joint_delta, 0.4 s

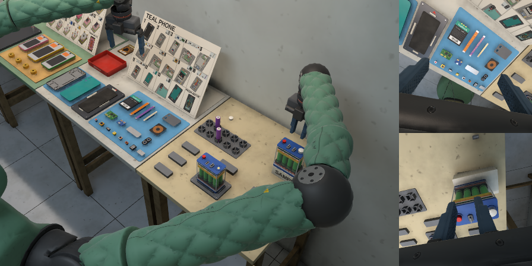R joints -37 124 28 87 120 -82 33, 771 -600 977, -8 3 -100, -35 -94 0, 28. L joints 112 27 -94 83 -72 98 -123, 846 57 1096, 0 0 -100, 0 -100 0, 110. Torso joints 498. Camera -188 -636 1882, 66 26 -71, 37 -93 0

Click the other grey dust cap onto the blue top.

R393525517372519523409500 L500500500501500500500500
